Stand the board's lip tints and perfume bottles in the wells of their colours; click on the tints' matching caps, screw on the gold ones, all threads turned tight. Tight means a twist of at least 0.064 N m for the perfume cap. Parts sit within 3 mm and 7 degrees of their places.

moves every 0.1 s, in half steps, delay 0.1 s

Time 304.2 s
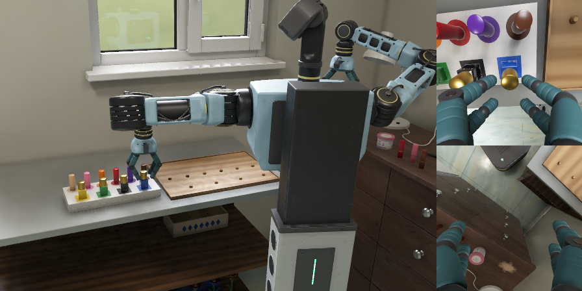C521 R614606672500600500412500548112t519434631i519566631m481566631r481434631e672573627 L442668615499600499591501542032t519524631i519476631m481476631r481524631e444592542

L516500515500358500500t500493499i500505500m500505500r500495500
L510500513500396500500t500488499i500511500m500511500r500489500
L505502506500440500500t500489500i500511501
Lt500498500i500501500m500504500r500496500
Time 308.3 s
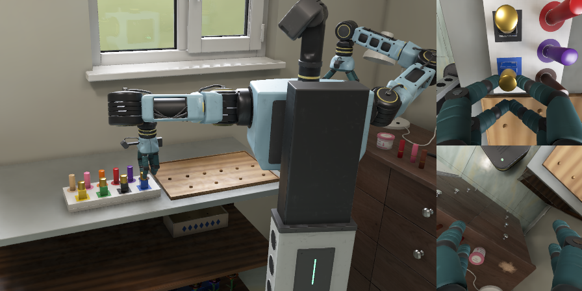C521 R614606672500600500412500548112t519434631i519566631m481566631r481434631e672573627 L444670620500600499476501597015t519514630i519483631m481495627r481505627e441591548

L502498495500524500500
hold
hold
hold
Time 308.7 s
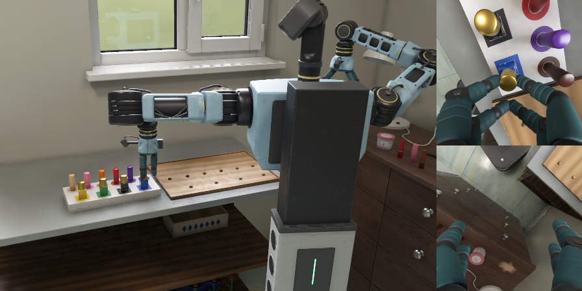C521 R614606672500600500412500548112t519434631i519566631m481566631r481434631e672573627 L445670620500600499492501600015t519514630i519483631m481495627r481505627e441590548

hold
L502500499t500487495i500522490m500513492r500487492
Lt500500501i500499500m500499500r500499500
Lt500502500i500498500m500498500r500502500
L500498500500492500500t500504500i500496500m500496500r500504500
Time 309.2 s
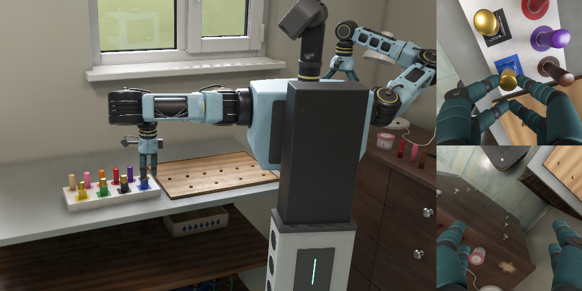C521 R614606672500600500412500548112t519434631i519566631m481566631r481434631e672573627 L445670620500600499492501600018t519515631i519481631m481493628r481506628e441590548

L498496505500452500500t500508499i500493499m500490501r500511501e498508505
L495492513501406502500t500509500i500493500m500487503r500513503
L492492517501372502500t500505500i500497500m500488503r500512503
L488496517501354502500m500492502r500509502
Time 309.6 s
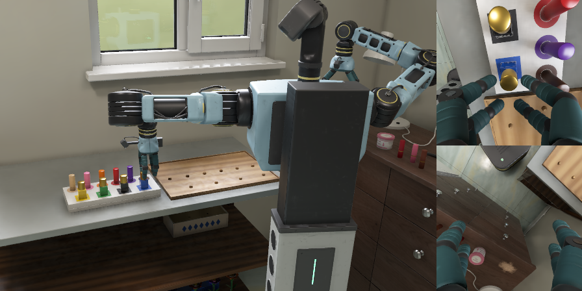C521 R614606672500600500412500548112t519434631i519566631m481566631r481434631e672574627 L444669621500600499463501593033t519524630i519475631m481483629r481516629e441591548

L485498516501348502500i500501500m500495501
L481498511501346502500i500501500e495510513
L479498508501344502500e497510508
L478498501501352502500t500495500i500506500m500505500r500495500e499506503
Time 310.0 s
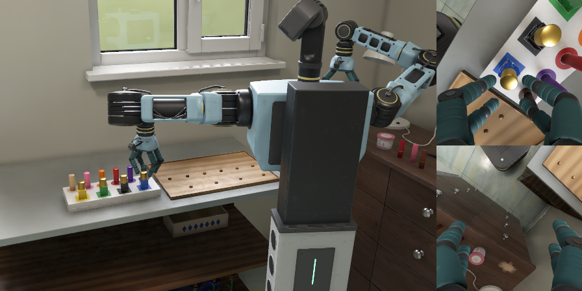C521 R614606672500600500412500548112t519434631i519566631m481566631r481434631e672574627 L441669624500600499403500524033t519524630i519475631m481477631r481523631e440592551

L484500499500392500500t500489500i500512500m500511500r500489500e499504503
L492502497500438500500t500489500i500512500
Lt500498500i500504499m500504499r500496499
Lt500491496i500518492m500515493r500485493
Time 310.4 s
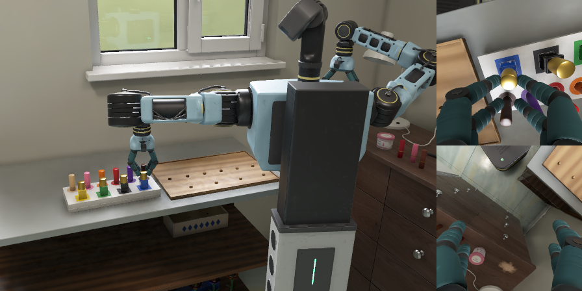C521 R614606672500600500412500548112t519434631i519566631m481566631r481434631e672574627 L439669624500600499402500478019t519517631i519482632m481486631r481514631e440593551

Lt500481490i500531482m500527484r500474484
Lt500476487i500536478m500530480r500470481
Lt500477488m500523484r500477485
Lt500476488i500537477m500524484r500476484
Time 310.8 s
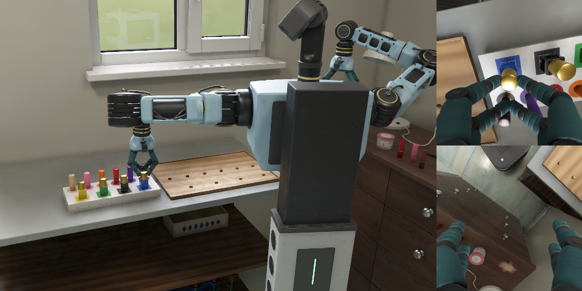C521 R614606672500600500412500548112t519434631i519566631m481566631r481434631e672574627 L439670624500600499403500476016t519516630i519484630m481495626r481505626e440593551

L502498499500506500500
L506500499500536500500
L511500499500570500500
L514502498500584500500
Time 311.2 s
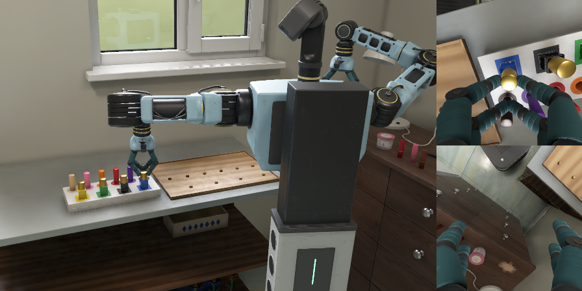C521 R614606672500600500412500548112t519434631i519566631m481566631r481434631e672574627 L440670624500600499400500492016t519516630i519484631m481495626r481505626e440593551

L514502498500580500500
L512500497500564500500
L509500496500552500500
L507502497500544500500
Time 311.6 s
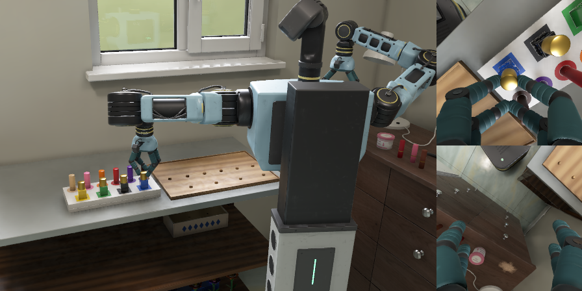C521 R614606672500600500412500548112t519434631i519566631m481566631r481434631e672574627 L441670624500600499405500531016t519516630i519484631m481495626r481505626e440592551

L507502497500542500500
L507500497500540500500
L506500495500540500500
L506500495501538497500
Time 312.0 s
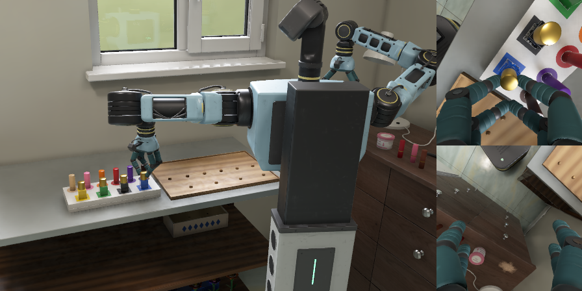C521 R614606672500600500412500548112t519434631i519566631m481566631r481434631e672574627 L442670624499600499413500550016t519516630i519484631m481495626r481505626e440592551

L506500495501538497500
L506500493499540498500e500508496
L506500493500540500500e501508497
L506500493500540500500
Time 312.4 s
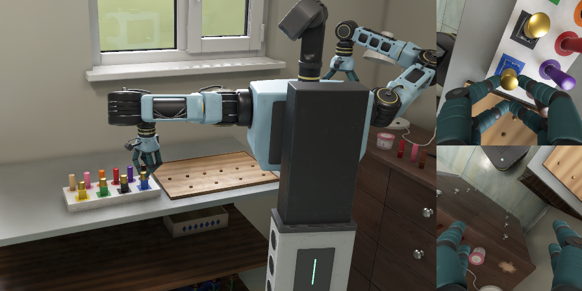C521 R614606672500600500412500548112t519434631i519566631m481566631r481434631e672573627 L443670623500600499428501569016t519516630i519484631m481495626r481505626e440592550

L506500493500538500500
L504500494500532500500
L503500496500524500500
L503500496502518499500
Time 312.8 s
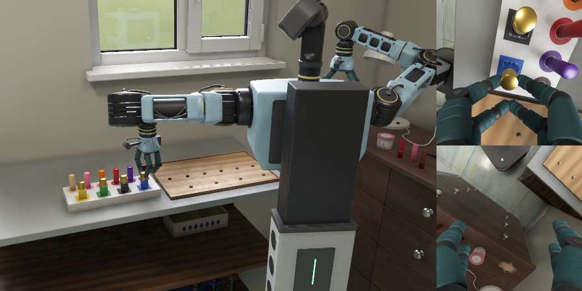C521 R614606672500600500412500548112t519434631i519566631m481566631r481434631e672573627 L444670622500600499441501581016t520516630i519484631m481495626r481505626e441592550

L503500496502514499500
L501500497500500500500
hold
hold
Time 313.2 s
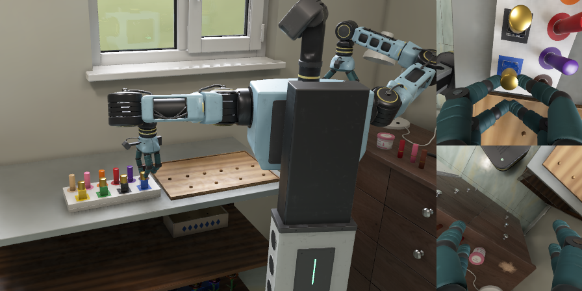C521 R614606672500600500412500548112t519434631i519566631m481566631r481434631e672573627 L444670622500600499445501583016t520516630i519484631m481495626r481505626e441592549

L500500500500498500500
hold
Lt499480491i501533482m500521487r500479488
Lt499491497i500515494m500509495r500491495
L501502497t500501500i500499500m500499500r500501500
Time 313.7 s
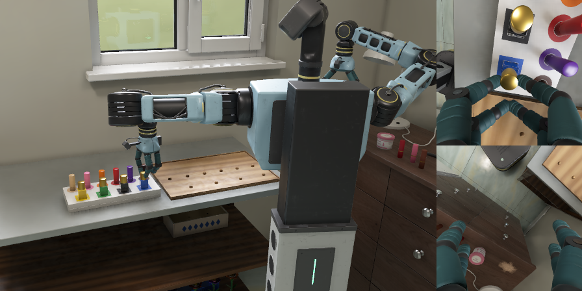C521 R614606672500600500412500548112t519434631i519566631m481566631r481434631e672573627 L444670622500600499443501582017t520516630i519483631m481494627r481505627e441592550

L501500497t500503500i500497500m500497500r500503500
Lt500505500i500496500m500496500r500504500
L501496497t500507501i500494500m500489502r500511502
L502492499t499506501m500487503r500513503
L502476499t499503501i500497500m500488503r500512503
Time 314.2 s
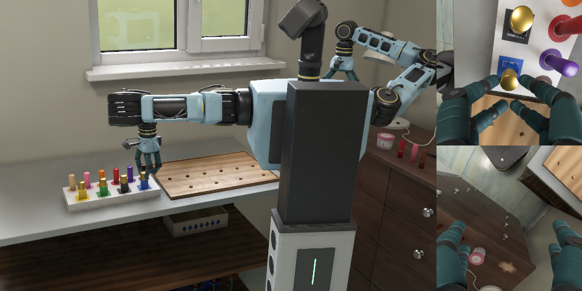C521 R614606672500600500412500548112t519434631i519566631m481566631r481434631e672573627 L444670622500600499443501582029t520522630i519478631m481487628r481513628e441592550

L502460499t499503500i500497500m500490502r500510502
L501440502t500514500i500486500m500481502r500519502
L501426506t500513500
L500422513
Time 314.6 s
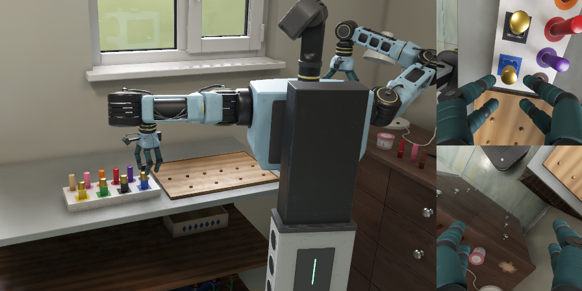C521 R614606672500600500412500548112t519434631i519566631m481566631r481434631e672573627 L444665622500600499443501582039t519528631i519473631m481475631r481525630e441591548

L499426522r500506500
L497434532
L498442538
L497452541
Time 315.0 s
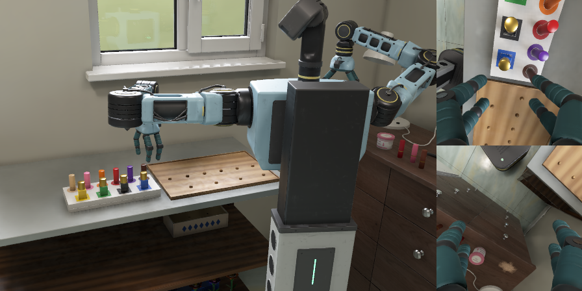C521 R614606672500600500412500548112t519434631i519566631m481566631r481434631e672573627 L443653626500600499443501582059t519537631i519463631m481463631r481537631e441591550

L497460541
L497470541
L496476539
L497486532
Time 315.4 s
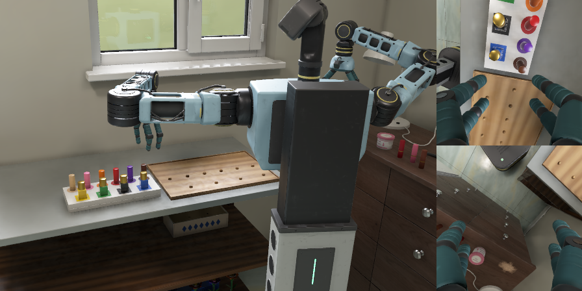C521 R614606672500600500412500548112t519434631i519566631m481566631r481434631e672573627 L443646632500600499443501582059t519537631i519462631m481463631r481538631e439592557

L498492523
hold
hold
hold
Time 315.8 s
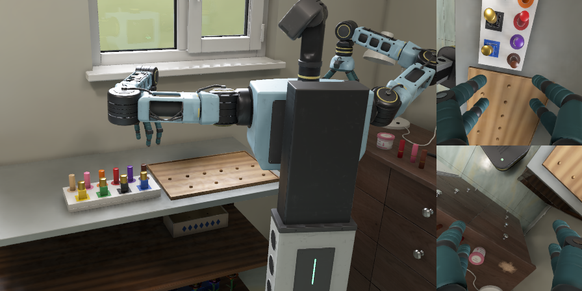C521 R614606672500600500412500548112t519434631i519566631m481566631r481434631e672573627 L442644637500600499443501582059t519537631i519462631m481463631r481538631e438593561

L502498499
hold
hold
hold
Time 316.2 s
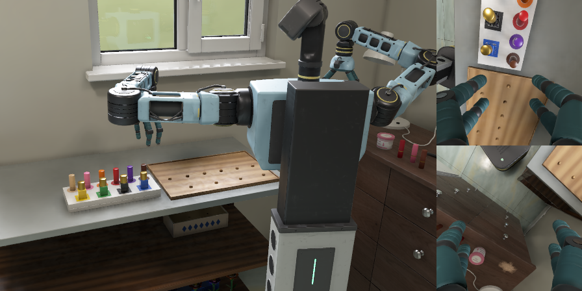C521 R614606672500600500412500548112t519434631i519566631m481566631r481434631e672573627 L442644637500600499443501582059t519537631i519462631m481463631r481538631e438593561

hold
hold
hold
hold
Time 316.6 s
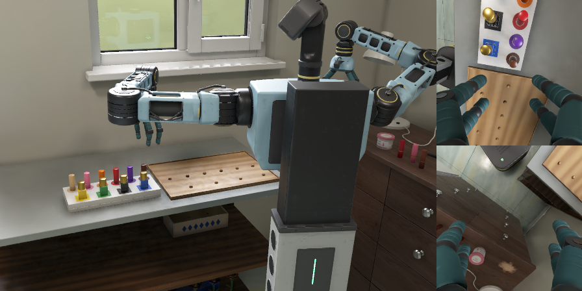C521 R614606672500600500412500548112t519434631i519566631m481566631r481434631e672573627 L442644637500600499443501582059t519537631i519462631m481463631r481538631e438593562

done
